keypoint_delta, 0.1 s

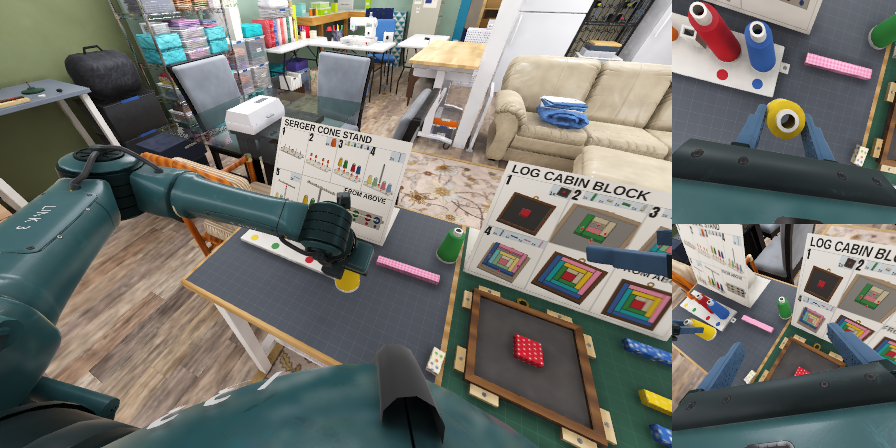R 389 244 211, -17 65 74, 97 0 23, 110. L 25 426 320, 18 90 40, 91 0 -41, 45. Base. Head 12 44. Camera 569, 0 70 72, 100 0 0

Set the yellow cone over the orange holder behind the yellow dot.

R500500500500500500500500500 L455491520484500510505500494 B500500500
